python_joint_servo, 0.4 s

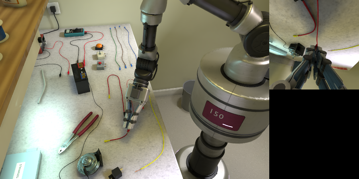R joints 66 58 119 98 48 3, 367 -294 83, 72 18 -67, -24 97 0, 5. Torso joints 241. Camera 781 27 751, -60 -43 -68, -58 81 0
arm.servo_j([1.149, 1.018, 2.079, 1.714, 0.829, 0.057])
arm.gripper.move(0.005)
torso.move(0.241)

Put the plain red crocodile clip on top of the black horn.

arm.servo_j([1.082, 0.856, 2.096, 1.641, 0.810, 0.257])
arm.gripper.move(0.000)
